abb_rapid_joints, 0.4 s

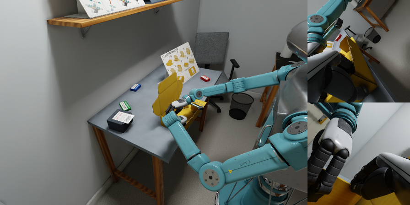R joints 64 13 -66 71 83 -19 -31, 611 100 81, 30 53 -79, 39 69 61, 0, tips 16 45 123, 22 55 126, 4 48 125. L joints 50 26 -33 87 77 -80 -61, 530 115 36, 13 -12 -98, 2 99 -12, 10, tips 15 -33 124, 21 -59 126, 4 -58 126. Torso joints 267. Base. Camera 260 734 734, 47 -65 -60, -83 -55 -5
T_ROB_R: MoveAbsJ [64.1,13.0,-66.0,71.3,83.1,-19.4,-31.1], vmax, fine, tool0;
T_ROB_R: g_MoveTo 0.0;
T_ROB_R: Set_thumb [16.1,44.9,123.2];
T_ROB_R: Set_index [21.7,54.8,126.1];
T_ROB_R: Set_middle [4.5,47.5,125.3];
T_ROB_L: MoveAbsJ [49.7,26.0,-33.3,86.5,76.6,-80.0,-61.0], vmax, fine, tool0;
T_ROB_L: g_MoveTo 10.5;
T_ROB_L: Set_thumb [15.3,-33.1,124.4];
T_ROB_L: Set_index [21.3,-59.1,125.5];
T_ROB_L: Set_middle [4.4,-58.2,125.9];
Set_torso [266.5];
Set_base [0.0,0.0,0.0];

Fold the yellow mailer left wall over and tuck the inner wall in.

T_ROB_R: MoveAbsJ [65.3,13.4,-66.9,72.0,81.0,-19.8,-27.7], vmax, fine, tool0;
T_ROB_R: g_MoveTo 0.5;
T_ROB_R: Set_thumb [16.0,49.0,122.1];
T_ROB_R: Set_index [20.8,47.2,123.9];
T_ROB_R: Set_middle [4.5,47.5,124.3];
T_ROB_L: MoveAbsJ [49.7,26.1,-33.3,86.5,76.5,-80.0,-61.1], vmax, fine, tool0;
T_ROB_L: g_MoveTo 0.0;
T_ROB_L: Set_thumb [15.3,-35.4,124.8];
T_ROB_L: Set_index [21.2,-53.5,125.7];
T_ROB_L: Set_middle [3.9,-53.9,125.5];
Set_base [-0.1,0.0,0.0];
